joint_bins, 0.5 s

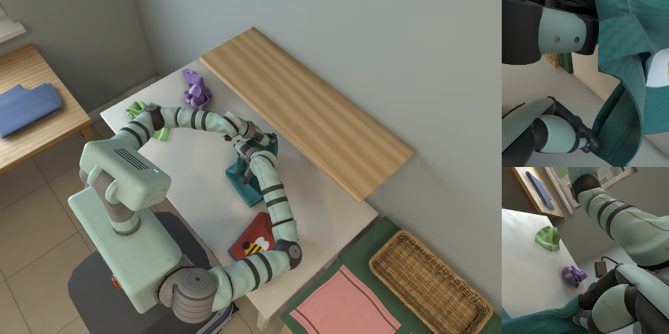R joints 69 27 -51 91 91 -54 -15, 505 110 192, 24 34 -91, -1 94 35, 0, tips 10 33 104, 18 39 104, 3 39 106. L joints 65 45 -51 95 60 -59 -25, 640 98 188, 78 20 -59, -12 98 18, 0, tips 11 -46 102, 17 -35 102, 2 -44 107. Torso joints 238. Base. Camera 65 -451 1276, 34 39 -86, 76 -65 0

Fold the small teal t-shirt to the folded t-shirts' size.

125 131 129 130 132 128 125 0 128 128 128 128 128 128 128 128 128 131 123 126 125 127 123 133 0 128 128 128 128 128 128 128 128 128 128 128 128 128
